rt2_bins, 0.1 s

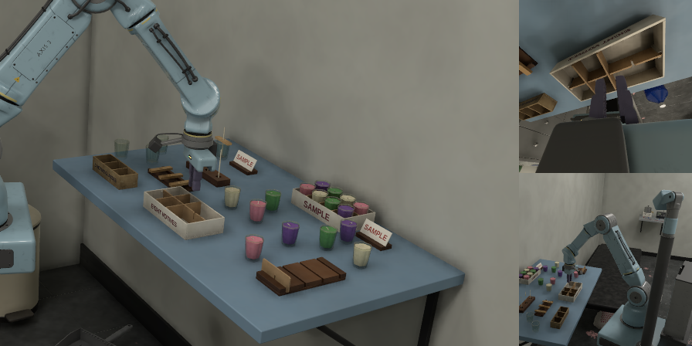R 532 -27 92, 0 0 -100, 7 -100 0, 14. Base. Camera 20 -1760 806, 34 87 -35, 94 -32 11

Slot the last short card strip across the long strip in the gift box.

0 132 113 128 128 128 113 203 128 128 128
